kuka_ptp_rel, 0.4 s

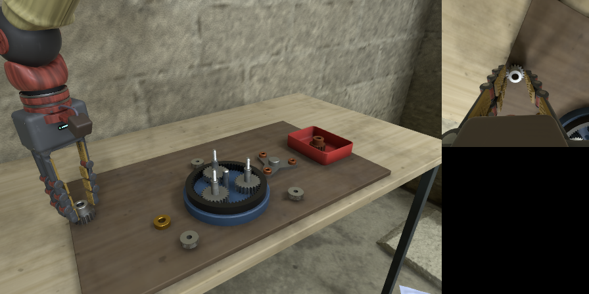R joints -5 51 24 56 0 49 10, 776 67 52, 0 0 -100, -9 -100 0, 37. Torso joints 262. Base. Camera 349 308 367, 43 -78 -46, -88 -47 -3

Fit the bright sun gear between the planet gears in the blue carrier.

GRIP(18.5)
